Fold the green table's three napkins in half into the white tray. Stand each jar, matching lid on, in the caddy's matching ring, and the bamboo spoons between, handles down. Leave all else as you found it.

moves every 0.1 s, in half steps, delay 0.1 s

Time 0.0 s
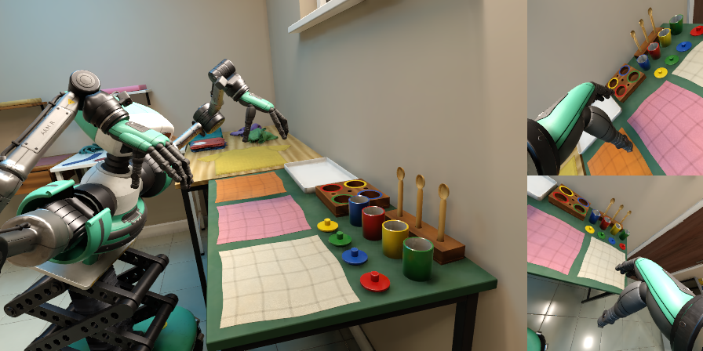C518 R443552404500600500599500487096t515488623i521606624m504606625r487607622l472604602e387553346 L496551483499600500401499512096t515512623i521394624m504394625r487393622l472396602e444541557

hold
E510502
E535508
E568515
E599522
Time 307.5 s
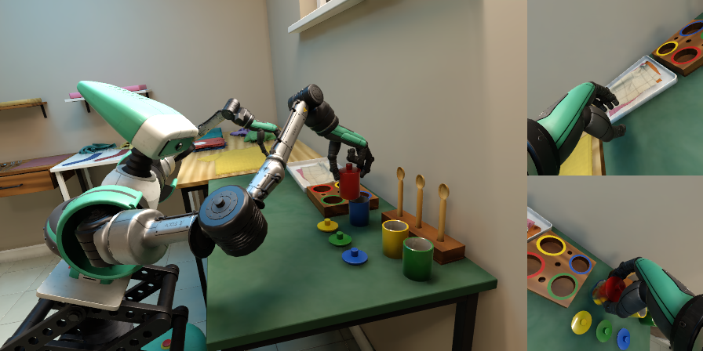C518 R548571441500600500599500516044t515516624i524575625m506577625r490543556l478542551e482562374 L503577537517598502402517489041t514481624i521425625m504425626r487425622l472423609e405569576

R480504568e506486542
R480504568
R482506565
R484510567
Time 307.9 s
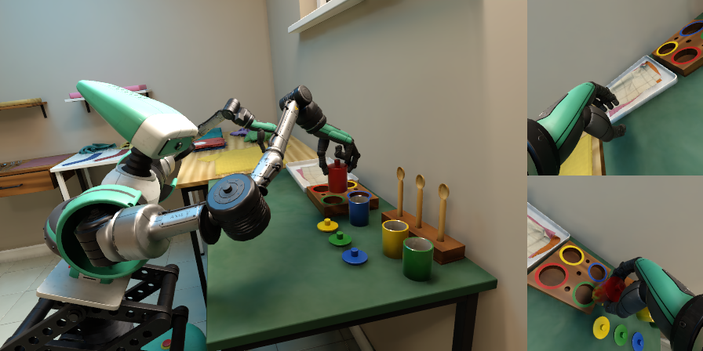C518 R544572455500600500599500516044t515516624i524575625m506577625r490543556l478542551e483560383 L503576537517598502402518489041t514481624i521425625m504425626r487425622l472423609e405569576

R486510567
R484510567
R483512565
R487516563
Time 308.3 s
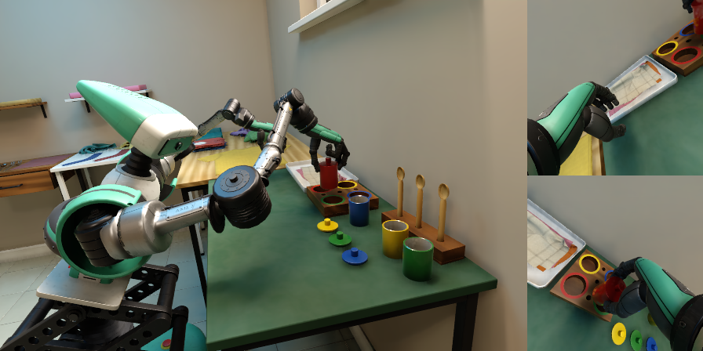C518 R541574470500600500599500516044t515516624i524575625m506577625r490543556l478542551e484560394 L503577537517598502402517489041t514481624i521425625m504425626r487425622l472423609e405569576

R490518556t502522495
R493518546
R492512529
R494506517
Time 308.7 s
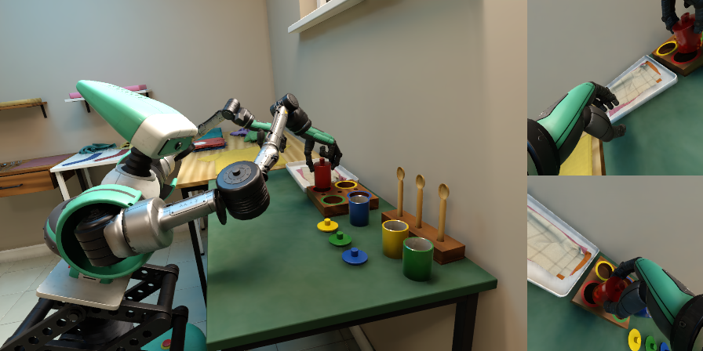C518 R539578482500600500599500516044t515517624i524575625m506577625r490543556l478542551e484561404 L503577537517598502402517489041t514481624i521425625m504425626r487425622l472423609e405569576

Re499494504
R500500500
hold
hold
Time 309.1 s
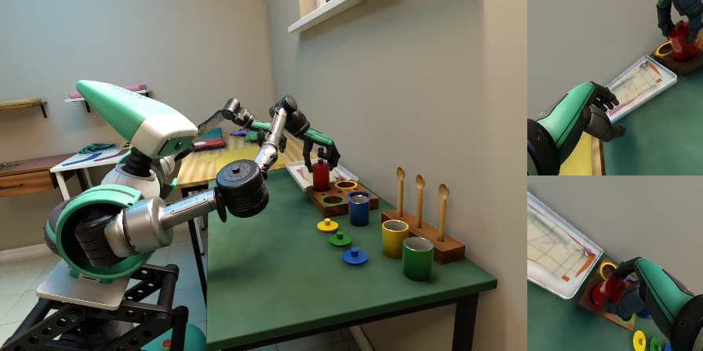C518 R538580484500600500599500516044t515517624i524575625m506577625r490543556l478542551e484560405 L503577537517598502402517489041t514481624i521425625m504425626r487425622l472423609e405569576

R500498500
R500502502
R499506504
R498510502
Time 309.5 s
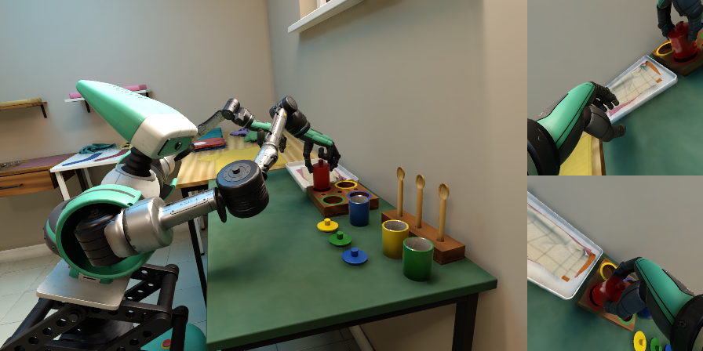C518 R538580484500600500599500516044t515517624i524575625m506577625r490543556l478542551e484560405 L503577537517598502402517489041t514481624i521425625m504425626r487425622l472423609e405569576

R498510500
R500510498
R500510500
R498510500
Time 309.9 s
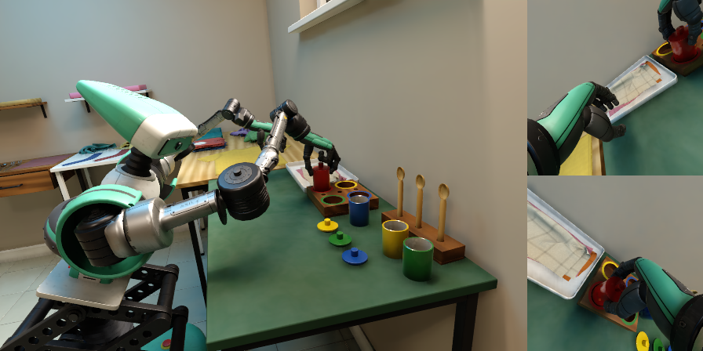C518 R538583484500600500599500516044t515517624i524575625m506577625r490543556l478542551e484562405 L503577537517598502402517489041t514481624i521425625m504425626r487425622l472423609e405569576

R498508500
R500508498
R500510498
R500510500
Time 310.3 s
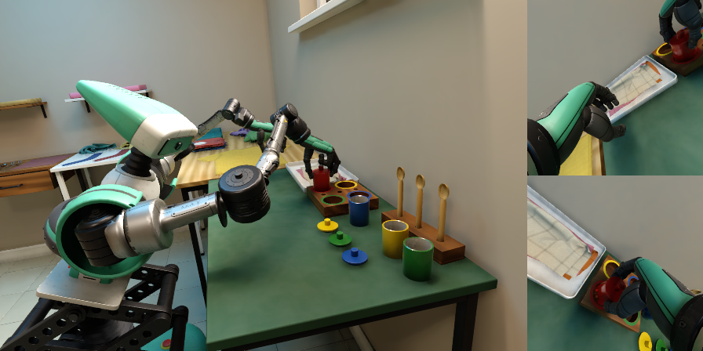C518 R538585484500600500599500516044t515517624i524575625m506577625r490543556l478542551e484563404 L503577537517598502402517489041t514481624i521425625m504425626r487425622l472423609e405569576

R498510500
R498510500
R498508500
R500506500
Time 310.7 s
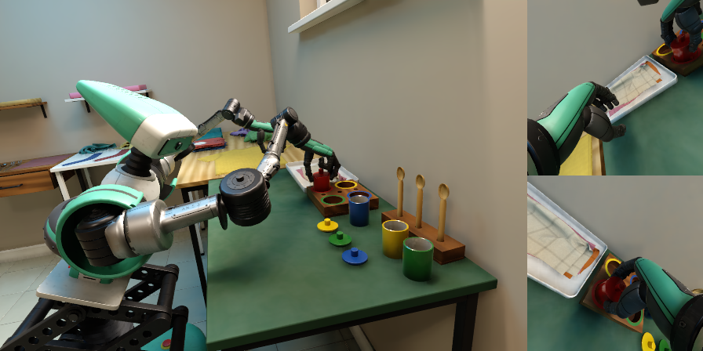C518 R538588484500600500599500516044t515517624i524575625m506577625r490543556l478542551e484565404 L503577537517598502402517489041t514481624i521425625m504425626r487425622l472423609e405569576

R500506500
R500508500
R500498500
hold
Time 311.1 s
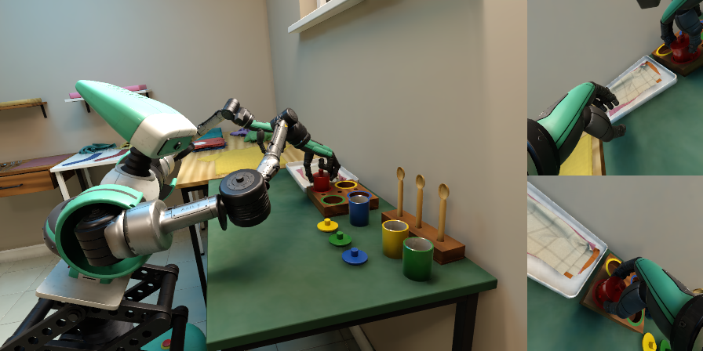C518 R538588484501600500599499516044t515517624i524575625m506577625r490543556l478542551e485565404 L503576537517598502402518489041t514481624i521425625m504425626r487425622l472423609e405569576

hold
Rt503521496
hold
hold
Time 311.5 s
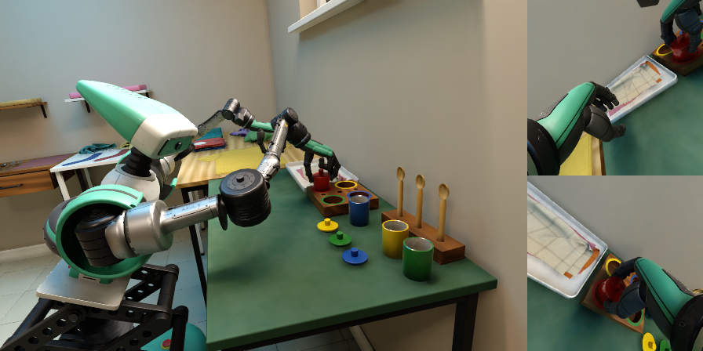C518 R538588484500600500599500516044t516517624i524575625m506577625r490543556l478542551e485565404 L503577537517598502402517489041t514481624i521425625m504425626r487425622l472423609e405569576

Rt501511499i499495499m500495499
Rt499500500i500500501m500501500
Rt499499500i500501500
Rt499499500i500502500m500502500
Rt500499500i500502500m500502500
Rt500498500i500503500m500503500
Rt500492500i500508500m500508500r500500503l500499503
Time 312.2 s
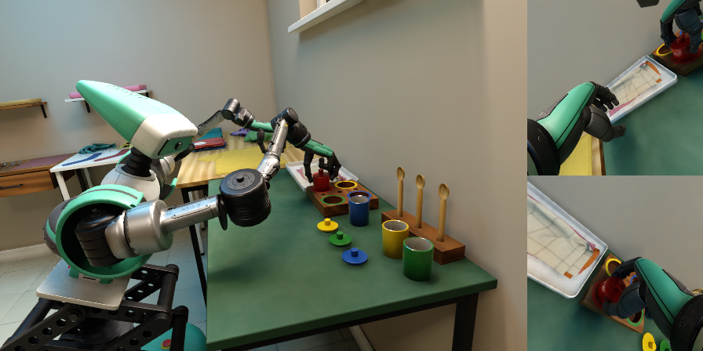C518 R538588484500600500599500516049t516514624i524578626m506579625r490543556l478542551e484565404 L503577537517598502402517489041t514481624i521425625m504425626r487425622l472423609e405569576

Rt499493500m500506500r500499504
Rt499495500r500498507l501498506
Rl500499504
Rm500501500r500501504l500500503
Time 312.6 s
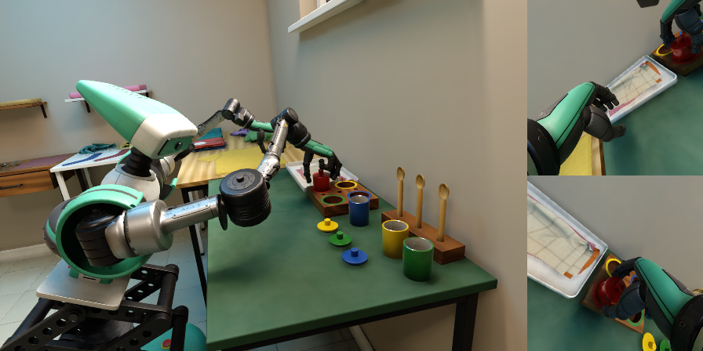C518 R538588484500600500599500516063t515507624i524585626m506585625r490541560l478541554e484565404 L503577537517598502402517489041t514481624i521425625m504425626r487425622l472423609e405569576

Rr500500502l500500502
Rt500501500r500500502
hold
Rl501500501
R500496498r500499501
R500488498
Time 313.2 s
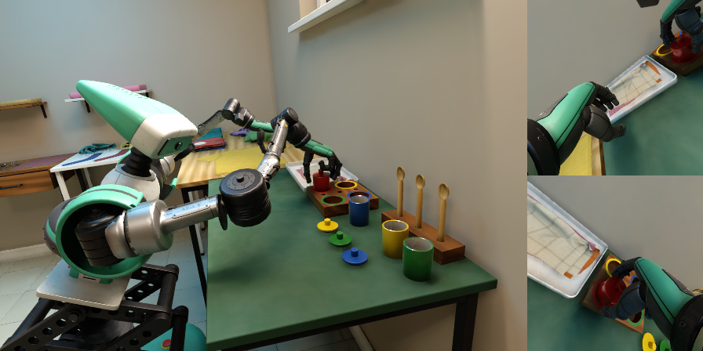C518 R538588484500600500599500516063t515507624i524586626m506586625r490541565l478540558e484565404 L503577537517598502402517489041t514481624i521425625m504425626r487425622l472423609e405569576

R498472500l500499501
R498454500
R497448490t500502500i499499500m500499500
R496450472t500509500i499496500m500496500r500500499l500500499
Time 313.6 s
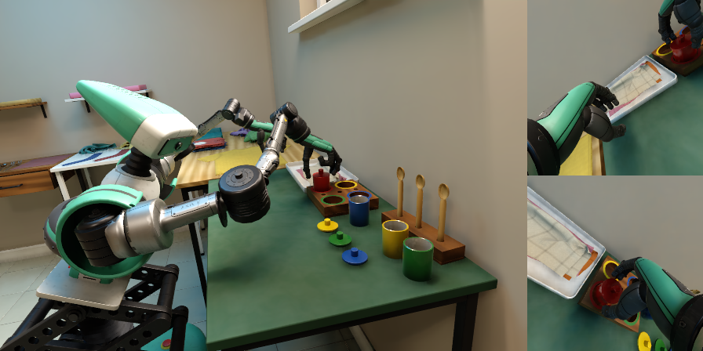C518 R538583484500600500599500516063t515508624i524586626m506586625r490540566l479539559e484562405 L503577537517598502402517489041t514481624i521425625m504425626r487425622l472423609e405569576

R492466449t500504500i500496500r500501500l501500500
R486484433t500506500i500497500
R482498422t500501500m500498500r500500501l500500501e502506421
R484502418t500502500i500499500
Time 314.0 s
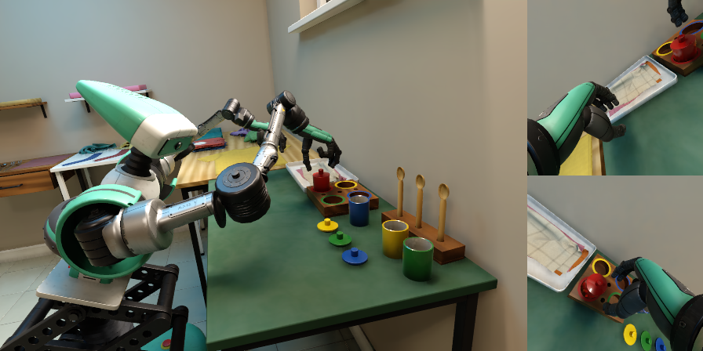C518 R536575475501600500599499516054t515513625i524582626m506583625r490541566l479539559e484561397 L503577537517598502402517489041t514481624i521425625m504425626r487425622l472423609e405569576

R488504417t500507499i500495499m500495499r500500498l500500499
R492506418t500502500i500496500m500496500r500500499l501500500
R496508420t500504500m500497500l500500499
R498510419t500500501i500499500r500500501l500500501
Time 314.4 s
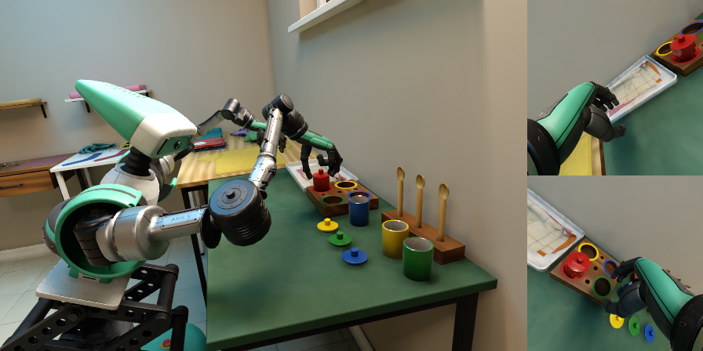C518 R534576458501600501599499516045t515518624i524578625m506579625r490540565l479539559e483564380 L503577537517598502402517489041t514481624i521425625m504425626r487425622l472423609e405569576

R498512419t500501500
R498514421t500506499i500496499m500496499r500500499l500500499
R501516425t500502500i500498500m500498500r500500501l501500500e474512437
R503518427t500502500i500496500m500495500e471510440
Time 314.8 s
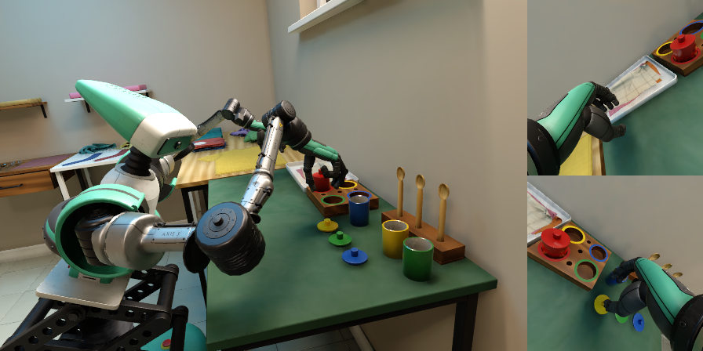C518 R533579441501600501599499516042t515520624i524576625m506577625r490540566l479539560e479568366 L503577537517598502402517489041t514481624i521425625m504425626r487425622l472423609e405569576

R506524430t500502501i500496501m500496501r500500501l500500501
R506528434t500503500m500496500
R506538443t500504500i500496500m500495500
R507542450t500505499m500497499r500500499l500500499
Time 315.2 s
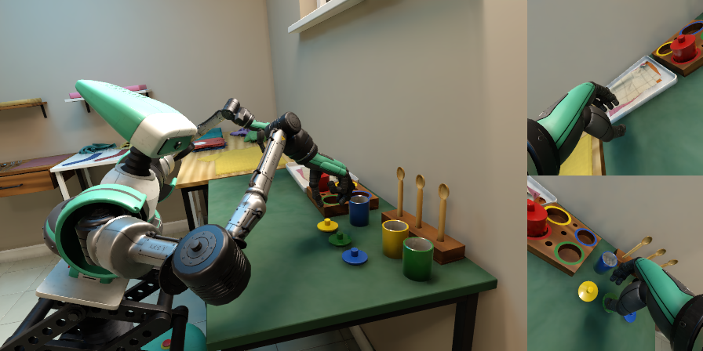C518 R534584426501600500599499516034t515523625i524572626m506572625r490540566l479539560e473572354 L503576537517598502402517489041t514481624i521425625m504425626r487425622l472423609e405569576

R507536463t500510498i500495499m500495499r500500497l501500498
R502524475t500501500i500499500m500499500r499500500l501500500
R500512488t500506498i500496499m500497499r500500499l500500499
R499506496t500495501i500500501m500501501r500500501l500500501
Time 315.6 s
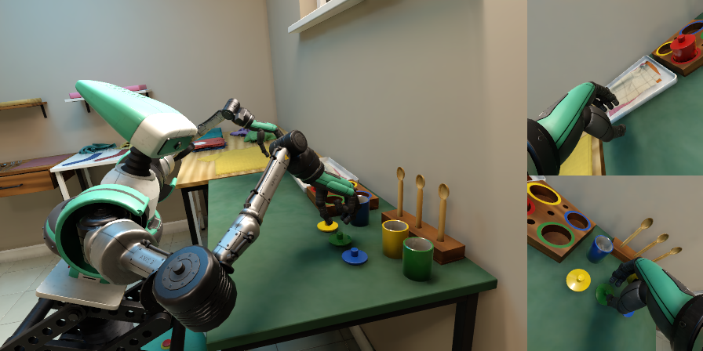C518 R535591417500600500599500516022t515530623i524567625m506567625r490540565l479539559e468575347 L503577537517598502402517489041t514481624i521425625m504425626r487425622l472423609e405569576

Rr500500501
hold
R500498500
hold
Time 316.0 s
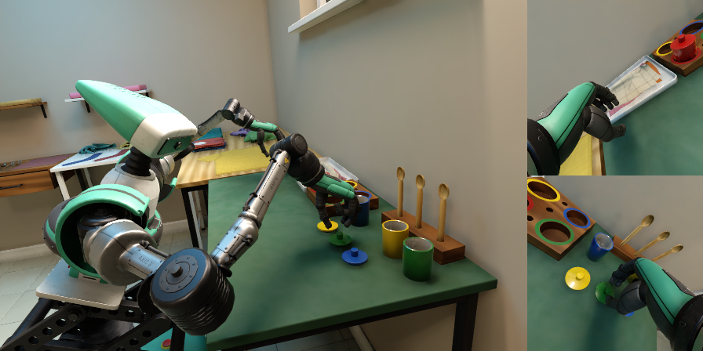C518 R535592417500600500599500516027t515526624i524567626m506568625r490540566l479539560e467576347 L503577537517598502402517489041t514481624i521425625m504425626r487425622l472423609e405569576

hold
R500498500
hold
R500498500
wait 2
R502506500t500501500m500499500
R504514499
R504522497
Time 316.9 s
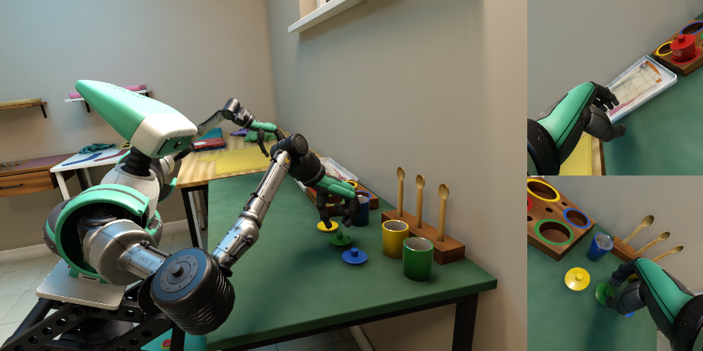C518 R536593417500600500599500516026t515526624i524567626m506568625r490540566l479539560e468576347 L503577537517598502402517489041t514481624i521425625m504425626r487425622l472423609e405569576

R504524497
R502522500i500499499
R500516500t500503500i500495499m500497500
R500510498i500497499m500498499
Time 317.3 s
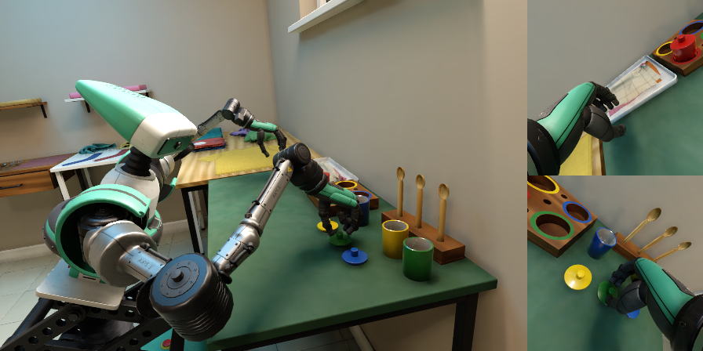C518 R536598417500600500599500516025t515527624i523567625m506567625r490540566l479539560e467578346 L503577537517598502402517489041t514481624i521425625m504425626r487425622l472423609e405569576

R500506498t500509498i500495499m500496498r500500498l500500499
Rt500501500i500501500m500499500r500501500l501500500
Rt500506499i500498500m500497500r500500499l500500499
Rt501508497i499496499m500496499r500500497l501500497
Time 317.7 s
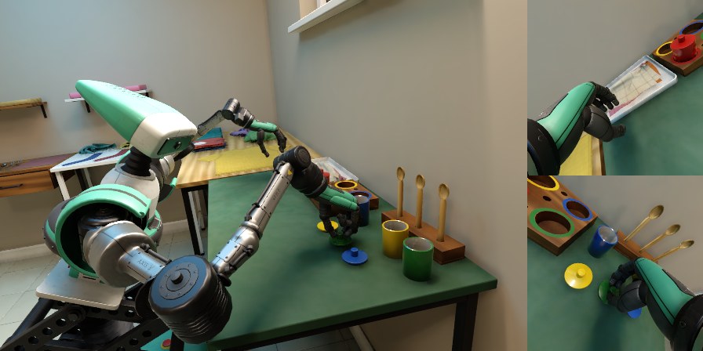C518 R536599416500600500599500516016t515532624i524563625m506564625r490540565l479539559e466578346 L503577537517598502402517489041t514481624i521425625m504425626r487425622l472423609e405569576

Rt501515495i499492498m500492497r500500497
R500500500t501515495i499492498m500492497r500500497
Rr500500497l501501498
Ri499493498l500500498
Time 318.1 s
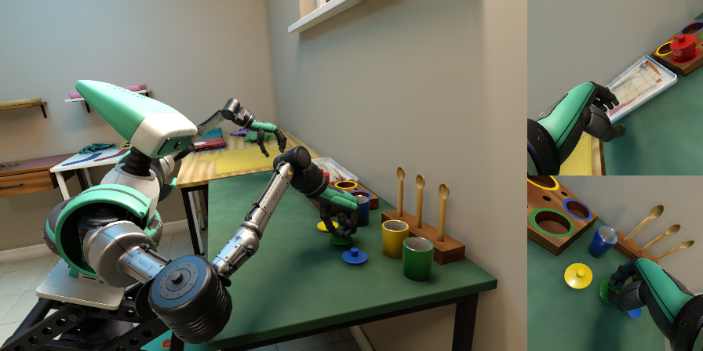C518 R536599416500600500599500516008t516537622i523560624m506560624r490540562l479539556e466578346 L503577537517598502402517489041t514481624i521425625m504425626r487425622l472423609e405569576

Rt501513496i499493498m499492498r500500497l500500498
Rt501514495m499492497r500501497l500500498
Ri499492498l500501498
hold
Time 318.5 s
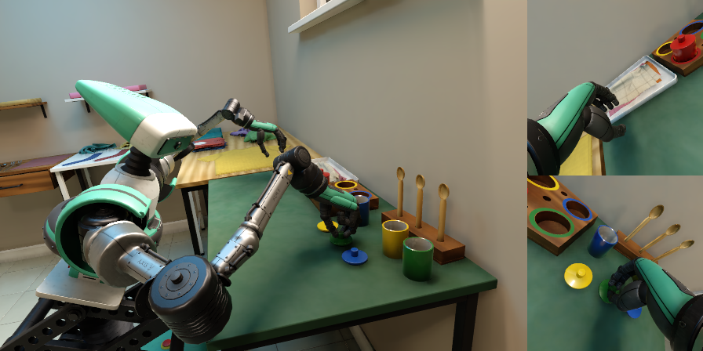C518 R536599416500600500599500516007t516537623i523559625m506559624r490540559l479540553e466578346 L503577537517598502402517489041t514481624i521425625m504425626r487425622l472423609e405569576

Rt501515494r500501498l500501498
hold
hold
Rt501515495i498492497m500492497r499501499l500501499
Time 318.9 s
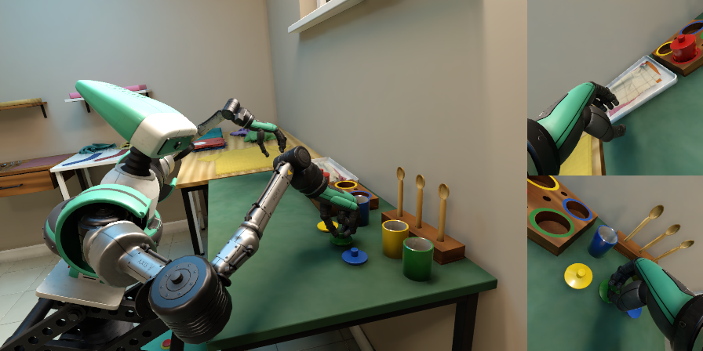C518 R536599417500600500599500516007t516537623i524559625m506559624r490542557l478541551e466578346 L503577537517598502402517489041t514481624i521425625m504425626r487425622l472423609e405569576

R498500500
R498502500
hold
hold
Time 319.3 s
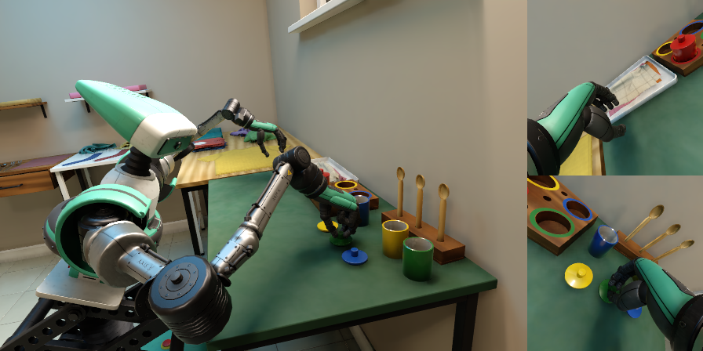C518 R536599417501600500599499516007t516537623i523559625m506559624r490542556l478542551e466578346 L503577537517598502402517489041t514481624i521425625m504425626r487425622l472423609e405569576

R500494500
R500484500
R500468498e505482503
R501454494
R506446483
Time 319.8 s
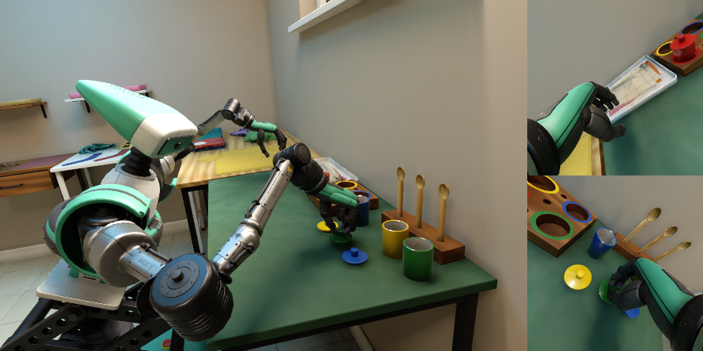C518 R536596417500600500599500516007t516537623i523559625m506559624r490542556l478542551e467577346 L503577537517598502402517489041t514481624i521425625m504425626r487425622l472423609e405569576

R512444470
R518450457
R525460450
R528470447
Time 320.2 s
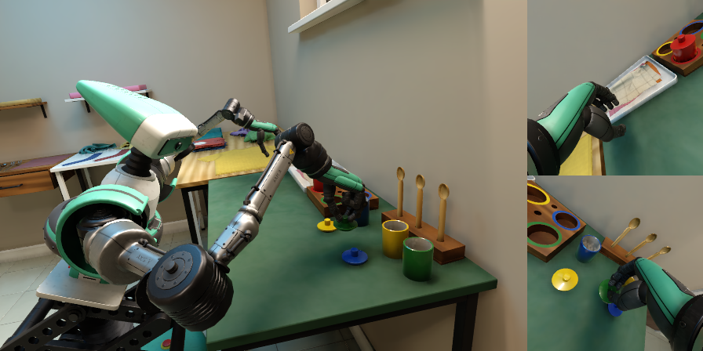C518 R539585411500600500599500516007t516537623i523559625m506559624r490542556l478542551e467573346 L503577537517598502402517489041t514481624i521425625m504425626r487425622l472423609e405569576

R532478447
R537484448
R541486447
R543488449
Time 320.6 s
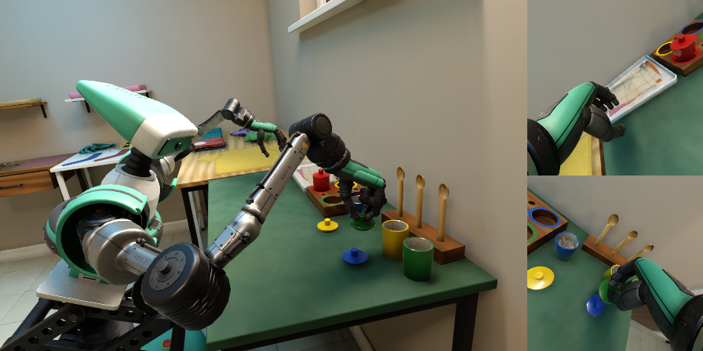C518 R545581399500600500599500516007t516537623i523559625m506559624r490542556l478542551e466572345 L503577537517598502402517489041t514481624i521425625m504425626r487425622l472423609e405569576

R545490449e503488504
R547494450
R548498454
R545502463
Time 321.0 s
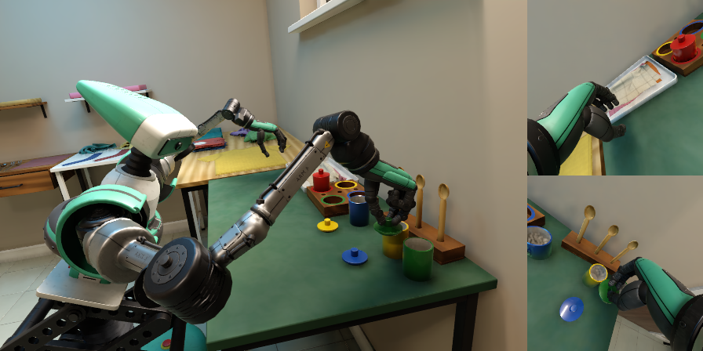C518 R555579388500600500599500516007t516537623i523559625m506559624r490542556l478542551e467570346 L503577537517598502402517489041t514481624i521425625m504425626r487425622l472423609e405569576

R540504468
R529504477
R516502485
R507500495
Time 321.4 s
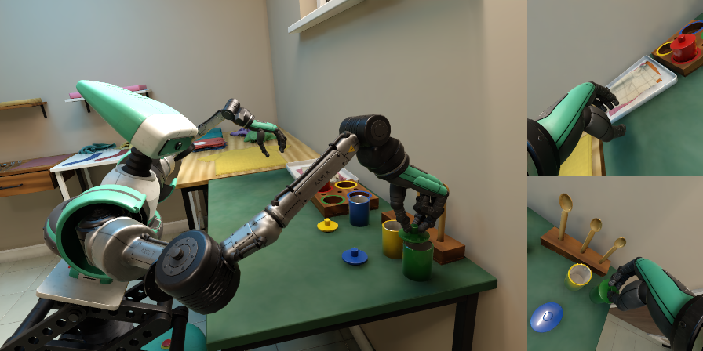C518 R563580381499600500599501516007t516537623i523559625m506559624r490542556l478542551e470570350 L503577537517598502402517489041t514481624i521425625m504425626r487425622l472423609e405569576

hold
hold
hold
R500500498
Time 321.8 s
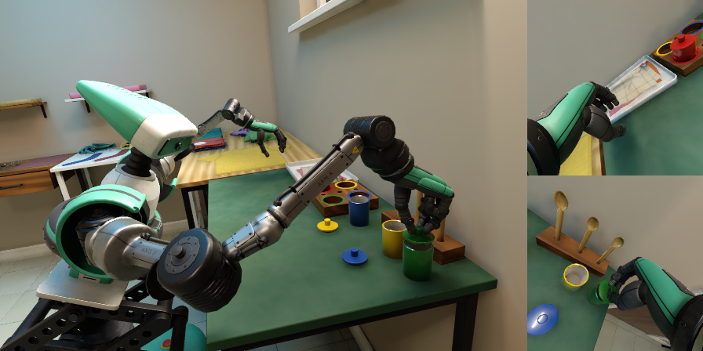C518 R564580381500600500599500516007t516537623i523559625m506559624r490542556l478542551e470570350 L503577537517598502402517489041t514481624i521425625m504425626r487425622l472423609e405569576

R502504498
R504508499
R504510499t500515494r500501500
R500510500
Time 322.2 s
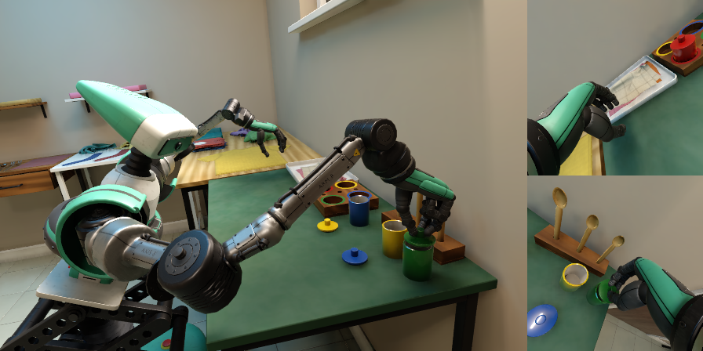C518 R565582380500600500599500516007t516537623i523559625m506559624r490542556l478542551e470570350 L503577537517598502402517489041t514481624i521425625m504425626r487425622l472423609e405569576

R498510500
R498510500
R500510500
R500498500
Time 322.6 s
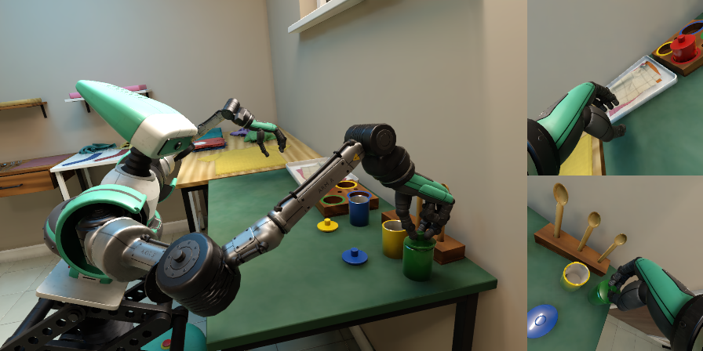C518 R565583381500600500599500516007t515537623i523559625m506559624r490543556l478542551e470571350 L503576537517598502402518489041t514481624i521425625m504425626r487425622l472423609e405569576

hold
hold
hold
hold
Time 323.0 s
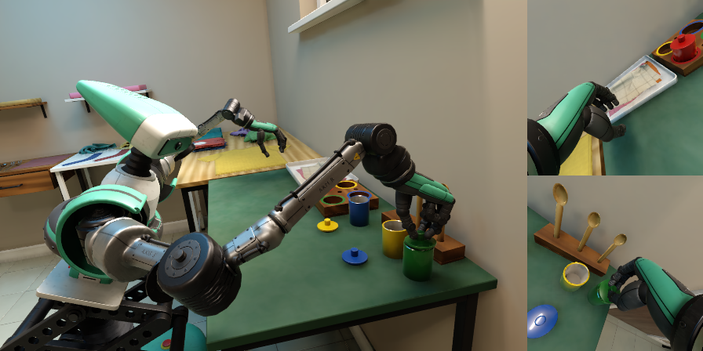C518 R565583380500600500599500516007t515537623i523559625m506559625r490543556l478542551e470571350 L503577537517598502402517489041t514481624i521425625m504425626r487425622l472423609e405569576

hold
hold
hold
R500498500
hold
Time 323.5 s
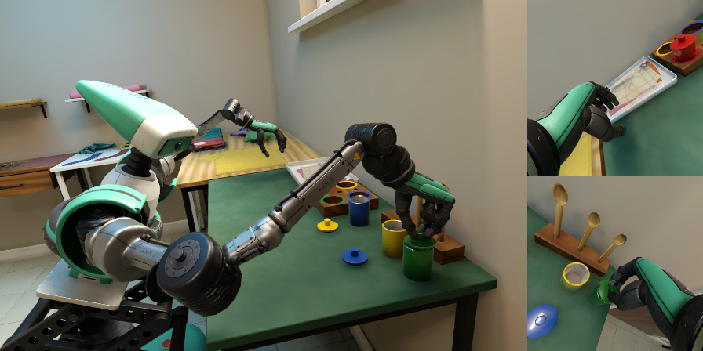C518 R565583381500600500599500516007t515537623i523559625m506559625r490543556l478542551e470571350 L503577537517598502402517489041t514481624i521425625m504425626r487425622l472423609e405569576

R498500502
R498502502
R498504502
R500506500
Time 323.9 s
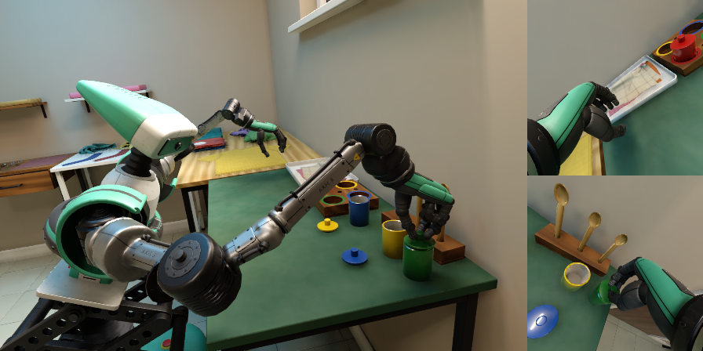C518 R565583381500600500599500516007t515537623i523559625m506559625r490543556l478542551e470571350 L503577537517598502402517489041t514481624i521425625m504425626r487425622l472423609e405569576

R500506500
R500506498
R498504500
R498506500
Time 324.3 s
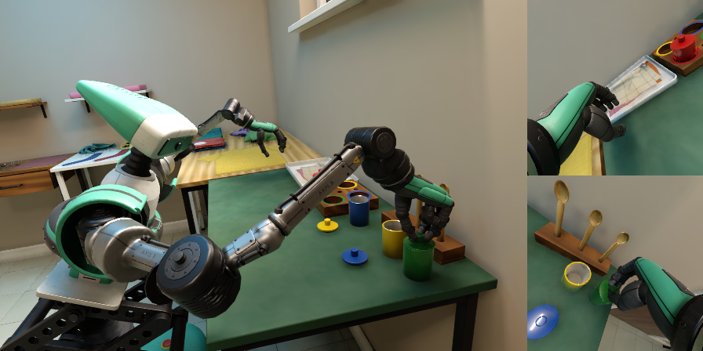C518 R565584381500600500599500516007t515537623i523559625m506559625r490543556l478542551e470572349 L503576537517598502402517489041t514481624i521425625m504425626r487425622l472423609e405569576

R500508500
R500500500
hold
hold
hold
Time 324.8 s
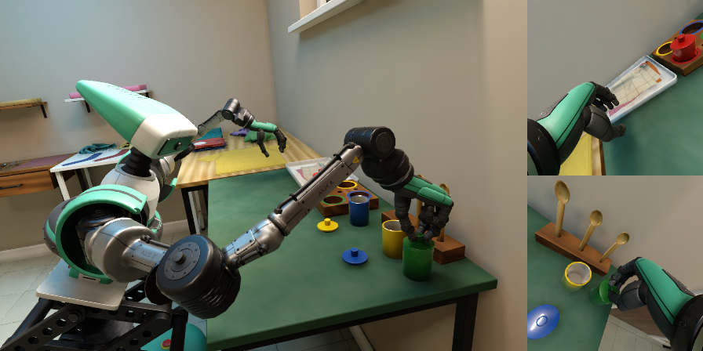C518 R565584381500600500599500516006t515537623i523558625m506559625r490543556l478542551e470572349 L503577537517598502402517489041t514481624i521425625m504425626r487425622l472423609e405569576

hold
Rt502515494
R500500498t502511496i499494498m500494497
Rt500503499i500498499m500498499
Rt500499500i500501500m500501500
Rt500499500i500502500m500502500
Rt500498500i500502500m500502500
R500500500
Rt500497500i500503500m500503500
R500496500t500495500i500505500m500504500r500500503l500499501
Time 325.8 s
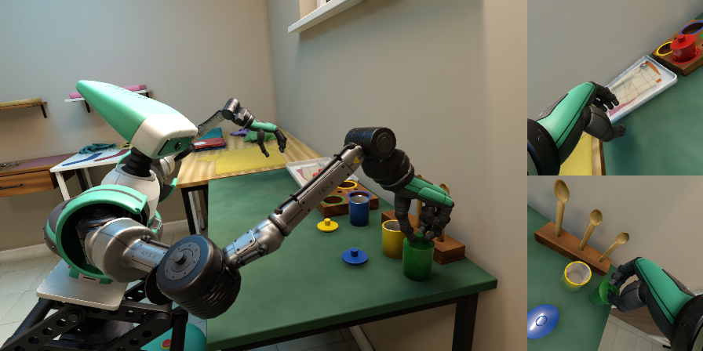C518 R565585381500600500599500516012t515534623i524561625m506562625r490543556l478542551e470572349 L503577537517598502402517489041t514481624i521425625m504425626r487425622l472423609e405569576

R500494500t500494501r500500504l501498506
R500494500t500492501i500506501m501506501r500499503l500499504
Rr500498506l500499503
R500498500r500499504l501498503
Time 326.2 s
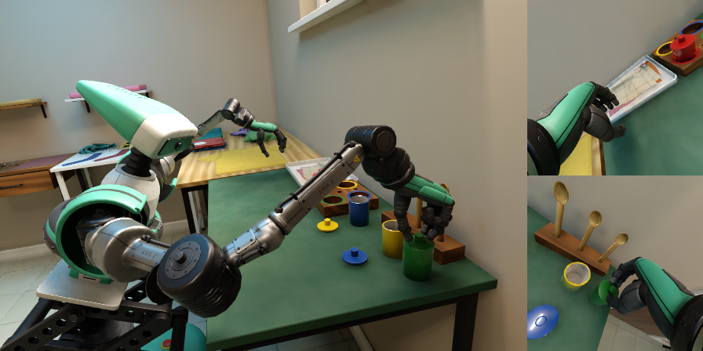C518 R565584381500600500599500516025t515527624i524568625m506568625r490542560l478540555e470572350 L503577537517598502402517489041t514481624i521425625m504425626r487425622l472423609e405569576

Rt500498500m500501500l501499503
Ri500501500r500500502l501499503
Rt500497500i500503500m500502500
Rt501492500i500508500m500508500l500500502
Rt501486501i500513500m500513500r500499501
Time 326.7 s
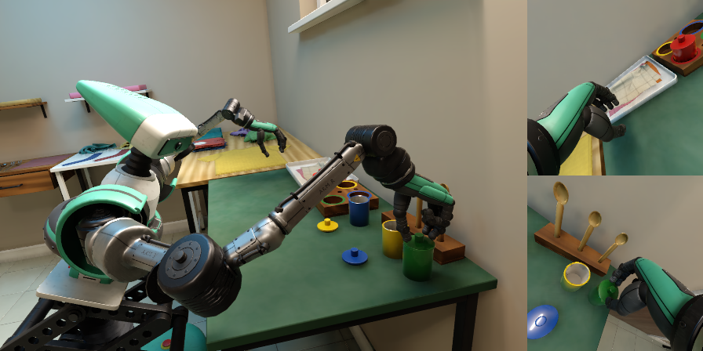C518 R565584381500600500599500516031t514524624i524570626m506570625r490541565l479538558e470572350 L503577537517598502402517489041t514481624i521425625m504425626r487425622l472423609e405569576

Rt500485501i500515500m500515500l500501501
Rt500489500r500499501
hold
hold
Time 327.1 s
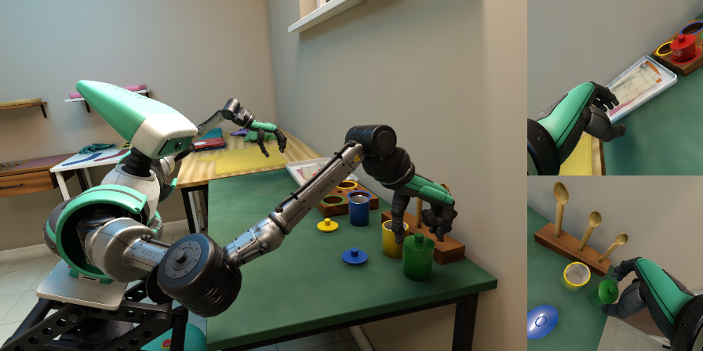C518 R565584381500600500599500516062t515509625i524586626m506585626r490540566l478539560e470572350 L503577537517598502402517489041t514481624i521425625m504425626r487425622l472423609e405569576

hold
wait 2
R500500498
R500504498
R500510500
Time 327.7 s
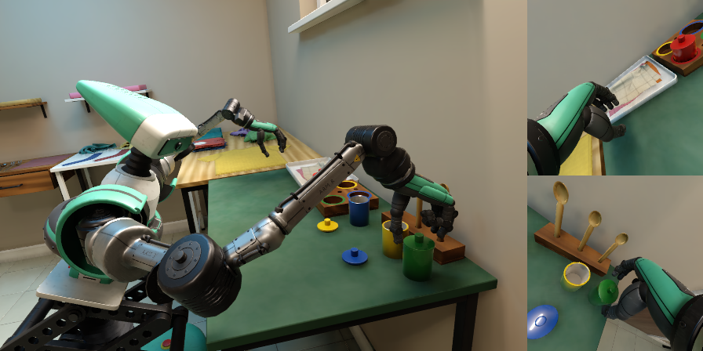C518 R565584381500600500599500516065t515507624i524587626m507587626r490540566l478539560e470572350 L503577537517598502402517489041t514481624i521425625m504425626r487425622l472423609e405569576

R500512500
R500510500
R498510500
R498510500
